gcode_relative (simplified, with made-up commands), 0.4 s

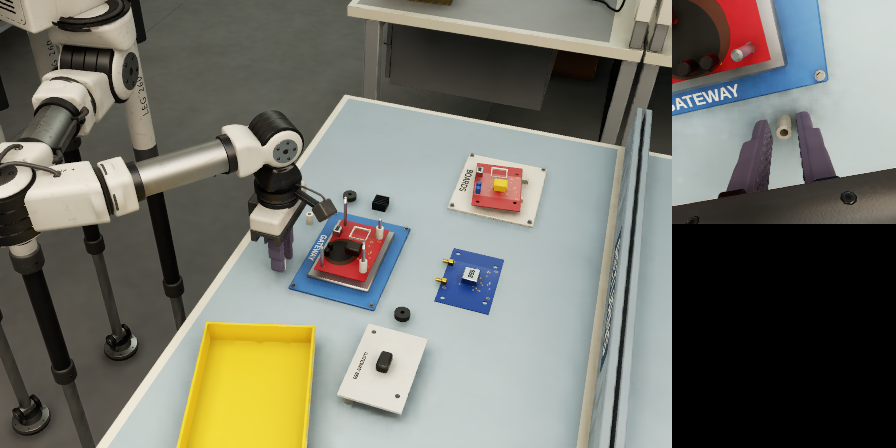R 616 -3 23, 0 0 -100, 28 -96 0, 22. Base. Camera 1214 -689 837, -45 63 -63, 81 59 1

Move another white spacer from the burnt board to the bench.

G91 G1 X1.1 Y0.4 Z17.2 A0.0 B0.0 C0.0 S22.2
